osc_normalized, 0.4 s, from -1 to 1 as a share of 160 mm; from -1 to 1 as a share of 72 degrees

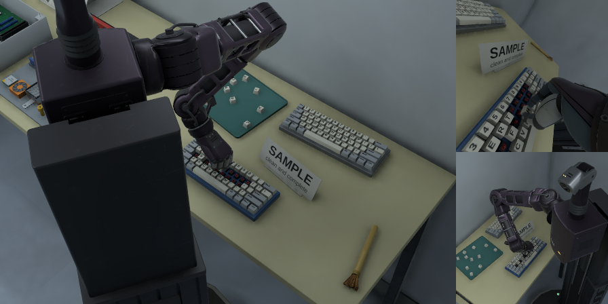R 155 -267 59, 1 0 -100, -87 -50 -1, 5, tips 13 27 104, 13 50 105, 6 38 54, -8 34 49, -18 34 45. Base. Camera -781 -10 1260, 62 -18 -76, -31 -95 -2

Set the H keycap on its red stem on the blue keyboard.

[-0.005, 0.000, -0.016, 0.000, 0.000, 0.007, 1.00, 0.000, 0.000, 0.000, 0.000, 0.000, 0.000, 0.000, 0.000, 0.000, 0.000, 0.000, 0.000, 0.000, 0.000, 0.000, 0.000, 0.000, 0.000]
